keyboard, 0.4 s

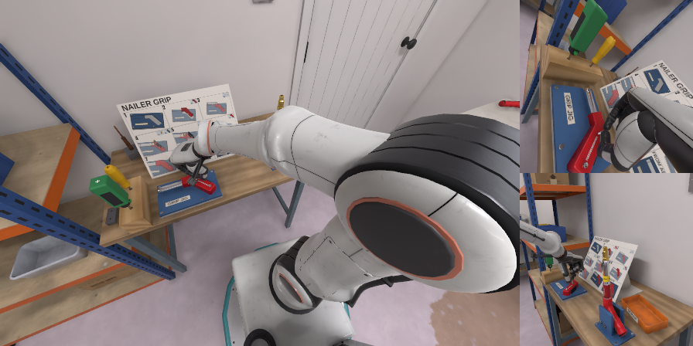R -249 548 423, -1 99 15, -92 -7 38, 0, tips 25 53 155, 26 76 157, 9 62 94, -14 59 84, -31 58 76. Base. Camera 615, 0 78 62, 100 0 0

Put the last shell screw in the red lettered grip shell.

> a1 f4 w2
